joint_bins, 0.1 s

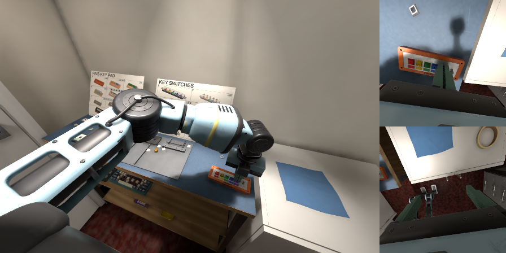R joints -4 114 41 115 -68 89 -141, 413 -377 201, 0 0 -100, 0 -100 0, 110. L joints 124 -1 -108 75 102 -75 67, 504 -60 32, 1 1 -100, -12 -99 -1, 3. Torso joints 411. Base. Camera 193 28 471, 76 25 -60, 32 -95 0

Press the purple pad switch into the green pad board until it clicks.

127 128 128 128 128 127 128 255 127 128 127 128 128 130 128 9 129 128 128 128
